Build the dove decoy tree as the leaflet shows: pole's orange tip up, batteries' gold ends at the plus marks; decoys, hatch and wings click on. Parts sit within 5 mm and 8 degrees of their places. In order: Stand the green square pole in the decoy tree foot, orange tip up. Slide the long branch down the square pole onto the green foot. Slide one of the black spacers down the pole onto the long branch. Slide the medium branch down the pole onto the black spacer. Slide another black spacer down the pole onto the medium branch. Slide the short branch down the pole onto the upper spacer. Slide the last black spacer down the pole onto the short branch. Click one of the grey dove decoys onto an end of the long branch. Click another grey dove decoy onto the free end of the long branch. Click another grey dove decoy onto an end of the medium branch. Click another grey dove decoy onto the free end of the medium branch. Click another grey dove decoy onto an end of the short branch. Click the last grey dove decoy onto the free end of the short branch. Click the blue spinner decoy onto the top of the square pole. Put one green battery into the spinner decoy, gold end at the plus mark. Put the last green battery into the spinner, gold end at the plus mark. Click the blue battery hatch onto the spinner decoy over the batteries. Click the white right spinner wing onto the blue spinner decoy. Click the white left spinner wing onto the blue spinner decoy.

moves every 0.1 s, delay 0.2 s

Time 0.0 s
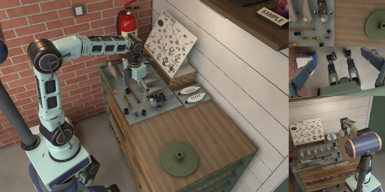C546 R493707451500600499566499425138e422617403

hold
B502502496
B508508486
B517516474
B524523462
B529527455
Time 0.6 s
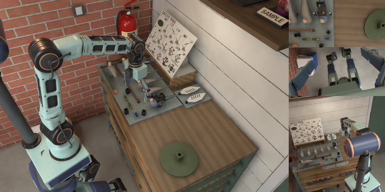C546 R497707452500600500562500421138e423617407

B531529451
B531529451
B529527455
B524522463
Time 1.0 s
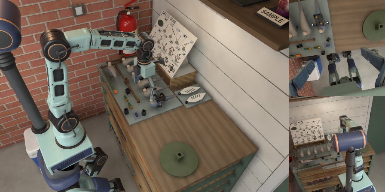C546 R507707456500600499551500414138e428617422

B516515474
B507507487
hold
hold
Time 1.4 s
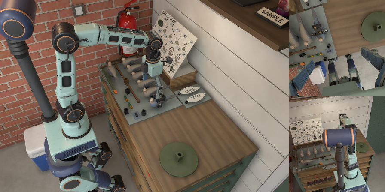C546 R514707458500600499543499410138e432617431

hold
hold
hold
R498496502499504502500
R495494505498508505460
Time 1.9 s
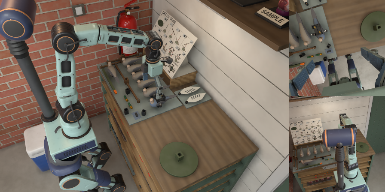C546 R513707457500600499544499410138e432617431

R490496510498512507460
R486499515497515508460
R482503519497515509460
R480506521498515509460
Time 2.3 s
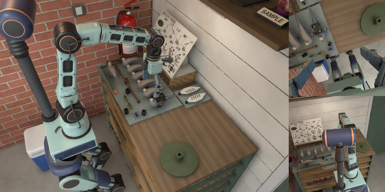C546 R510705461492600497530500405125e435618434

R479509521499515509460
R478511523500516509460
R477513524500516509460
R476514525500515509466
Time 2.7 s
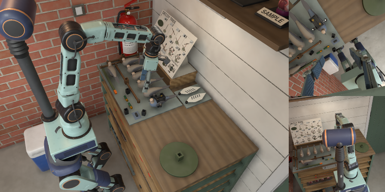C546 R501708470478598498507499400069e439619438

R476515526501515509500
R476517526502516509500
R476517525503515509500
R475518526503515509500
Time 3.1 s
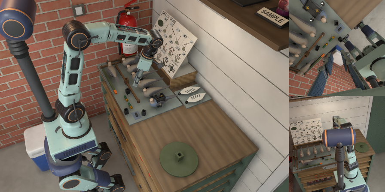C546 R491715481466594505483499401027e441620441

R475519526503516509500
R476519526504516508500
R477520526505516508500
R477521526505515508500
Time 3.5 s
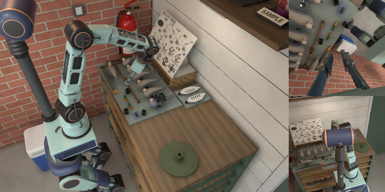C546 R480723493456588518460499408027e442621443

R477522525505515507500
R477522525506516507500
R477523525507516507500
R479524524507516507500
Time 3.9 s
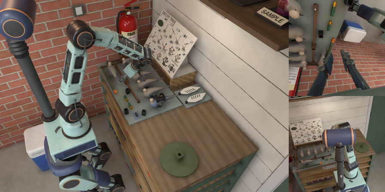C546 R468734506452579538437499422027e443622445

R481525523507515506500
R481527522507515505500
R483528519507516505500
R487528515508515504500
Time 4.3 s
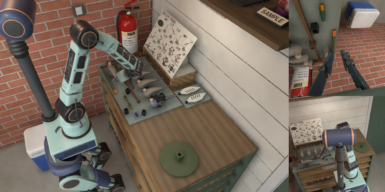C546 R460744515455571554423499437027e448624449

R492526511507513503500
R496520506505509502500
R498511502502505501500
hold
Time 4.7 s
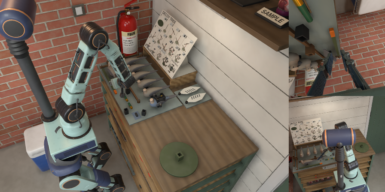C546 R454757521464562570411499455027e456630454

hold
hold
R498513500e507509511
R497525500
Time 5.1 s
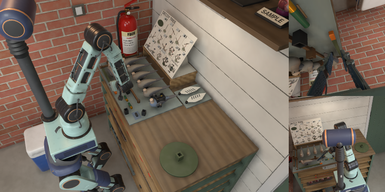C546 R454757521465562571410500456027e457630455

R499526500
R500521500
R500512500
hold
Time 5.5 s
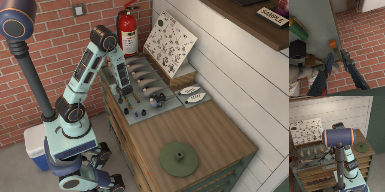C546 R453767521465562570410499456027e464638462

hold
R500500500500500500473
hold
hold
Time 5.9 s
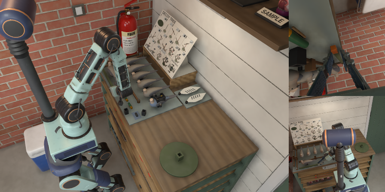C546 R453769521465562570410500456027e465639462

hold
hold
hold
hold
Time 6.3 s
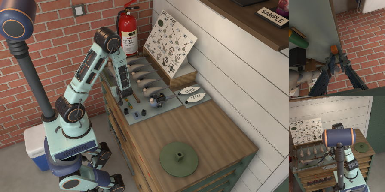C546 R453769521465562570410500456013e465639462

hold
R500485500
R500470500
R502459498498497499500
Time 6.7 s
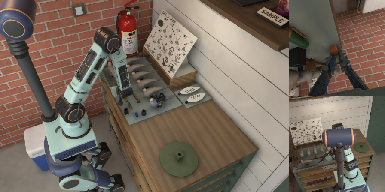C546 R453768521465562570410499456013e463637461

R506455496496494498500
R516456493494491496500
R527461489491488494500
R536467484490487493500
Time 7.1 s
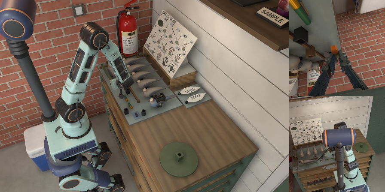C546 R455750520463566565413500451013e448624449

R540470479490487493500
R541471475491487492500
R542473474491487491500
R541476472491487491500
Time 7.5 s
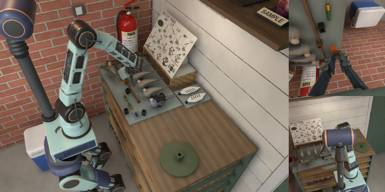C546 R471735512460579546424500435013e443622444

R541477470492487491500
R539479469493487491500
R540478467493487490500
R537480466494487490500
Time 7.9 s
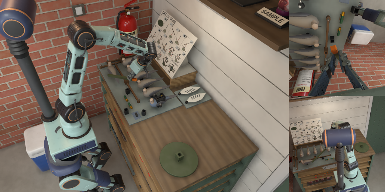C546 R489724500465590527439500421013e445622444

R537480464494487489500
R536482463494487489500
R535482461495487489500
R533483460496487489500
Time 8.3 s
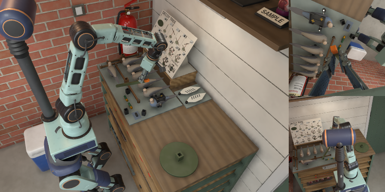C546 R506715484476596512456500410013e445622442

R531483459496487488500
R530483457496487488500
R528484456497487488500
R527485455498487487500
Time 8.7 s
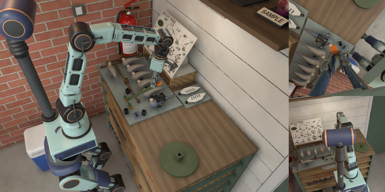C546 R520708466492600502475500403013e443620437

R525486454498487487500
R523487454499487487500
R523487452500486487500
R520488451500487487500
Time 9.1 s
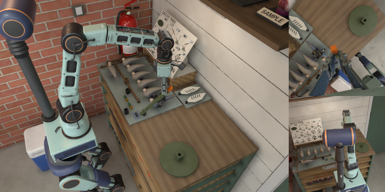C546 R532701446511599499495500400013e437618431

R517490452501487487500
R515492451501487487500
R513494451502486487500
R511496453503486487500
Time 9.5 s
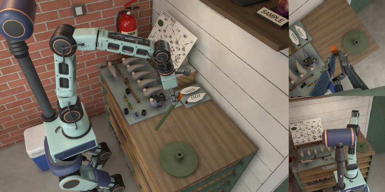C546 R540696424530595505515501401013e431616425

R508498456503487488500
R506503459503486488500
R504508465504486488500
R502510477504489490500
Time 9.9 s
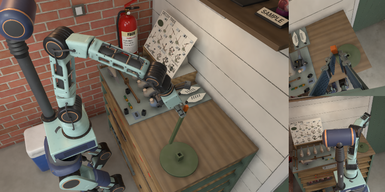C546 R544695404546587518536501407013e432617421

R501510487503492493500
R501506495
R500502499499499499500
hold
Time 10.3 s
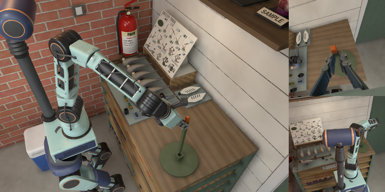C546 R545700395553579530549501413013e437618419

hold
R500507501
R500514501
R500515500
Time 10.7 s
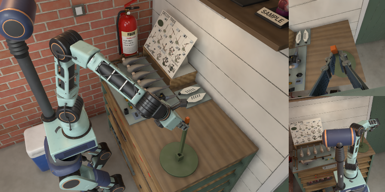C546 R545701395553579530549500413013e437618419

R500512500
R500507500
R500502500
hold
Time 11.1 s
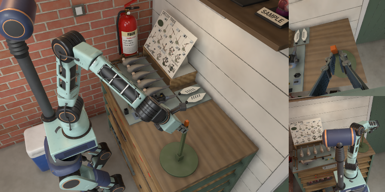C546 R545707395553580530549500413013e439618419

hold
R500507501
R500514501
R500516500
R500512499
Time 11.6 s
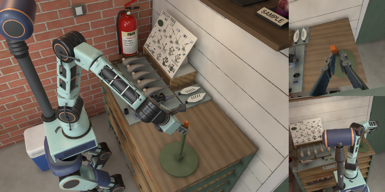C546 R545710396553579530549499413013e440618419

R500506500
R499502500
hold
hold
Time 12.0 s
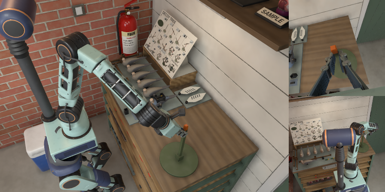C546 R545713395553579530549499413013e442619419

R500500500500500500517
hold
hold
hold
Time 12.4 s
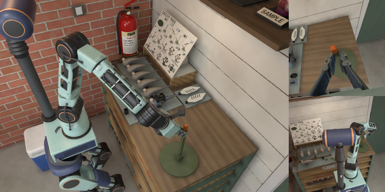C546 R545713395553579530549499413016e442619419

hold
hold
R493489496
R486477492
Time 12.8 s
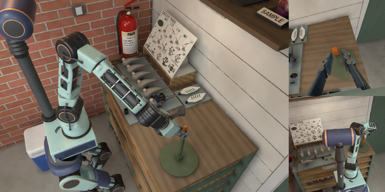C546 R545713395553579530549499413030e442619419

R486471493
R494471499500499501515
R506473512
R515478525499500501500
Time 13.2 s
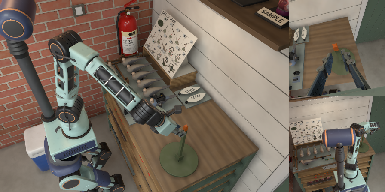C546 R540703393553579530549499413030e434617419

R521485538499501501500
R523491544
R523496548500500501500
R521499548
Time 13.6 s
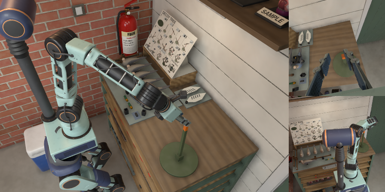C546 R547695406552580528549499413045e433617421

R519501551500501500500
R516504552500501500500
R513506551500500501500
R512507550500500501500
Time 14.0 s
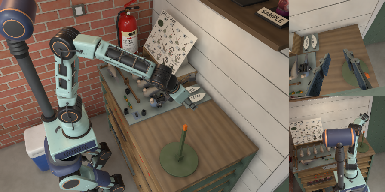C546 R556694428551581528548499412045e437617425

R509508552
R505510551500500500500e507503516
R501511552500500501500
R498513553499500501500
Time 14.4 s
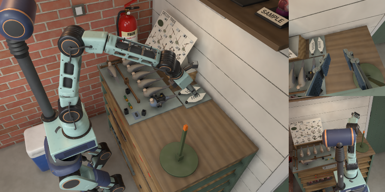C546 R561698450550582527548500412045e441619431

R495514551
R492515550500501500500
R487516550500501501500
R483516548
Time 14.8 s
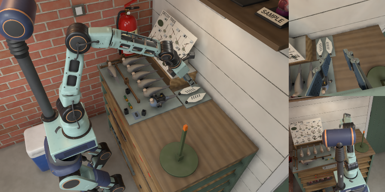C546 R560704473550583526547499412045e443620438

R480517546500500501500
R477518544500500501500
R472520542500500501500
R469519540500500501500
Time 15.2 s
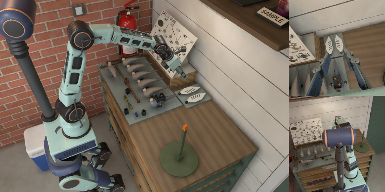C546 R553711494549584525547499412045e442622445

R467518537500501501500
R464520535
R461520533499500501500
R460520530499500502500
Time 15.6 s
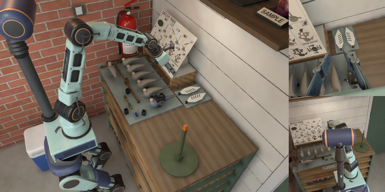C546 R539719512548584524546499411045e438622452

R459520527e482503516
R456520526500500501500e479503516
R455520523500500501500
R455520521500501501500
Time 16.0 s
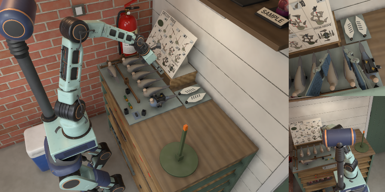C546 R521728524547585523546499411045e430624459

R455520518499501501500
R452521517499500502500
R452521515
R453522512500500501500
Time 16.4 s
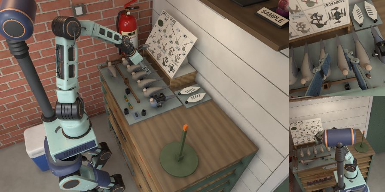C546 R501737534546586522545499411045e420626465

R453523510
R456524509499501501500
R465524506499501502500
R477520503
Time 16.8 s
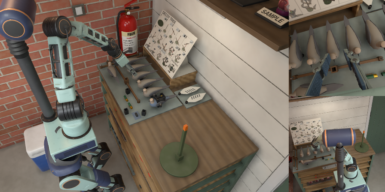C546 R480747539545586522545500411045e408629471

R489512501
hold
R500500500
hold
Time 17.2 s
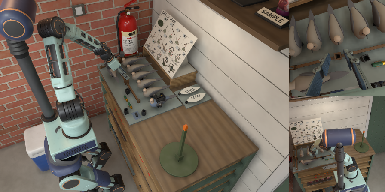C546 R471754540544587521544499410045e404632474

R500502500
R501512500
R502521500
R501524500
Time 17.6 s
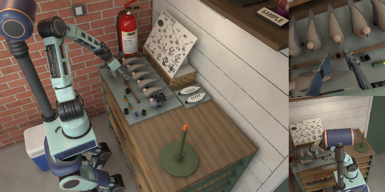C546 R471755540544587522544500410045e404633475

R500519500
R500511500
hold
hold
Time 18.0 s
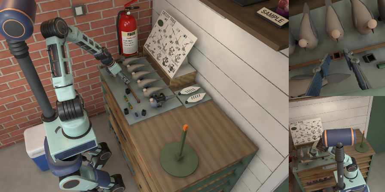C546 R472764540544587521544500410045e404637481

R500499500500500500460
R500500500500500500460
R500500500500500500460
R500500500500500500464
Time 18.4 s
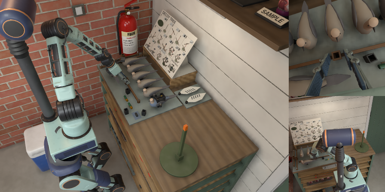C546 R472764540544587521544500410041e404637481

hold
hold
hold
hold
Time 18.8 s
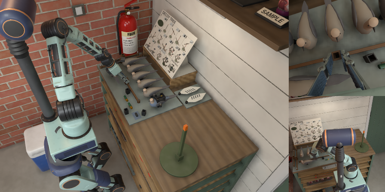C546 R472764540544587521544500410025e404637481

R500485500
R500469500
R500459499
R502455499
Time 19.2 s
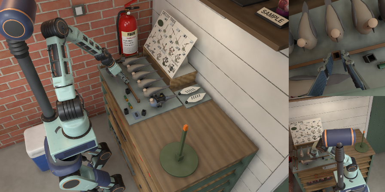C546 R472760540544587521544500410025e404634476

R510461497
R522468495500499500500
R535475490
R543478485
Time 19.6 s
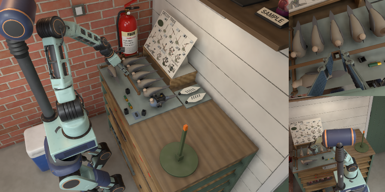C546 R475742539544587521544500410025e409626465

R546478481
R546479479500500499500
R545479476
R543480475
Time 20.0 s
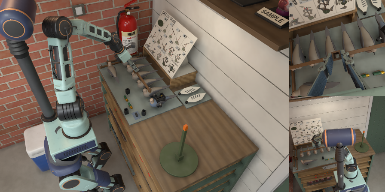C546 R494732532543587522545500411025e419622458

R543480473
R541481471500499500500
R539480469
R539479466500500499500
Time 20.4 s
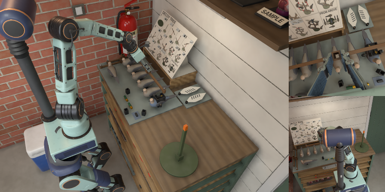C546 R513723520543587522545500411025e427620451

R537480464
R535481462500500499500
R533481460
R530481460
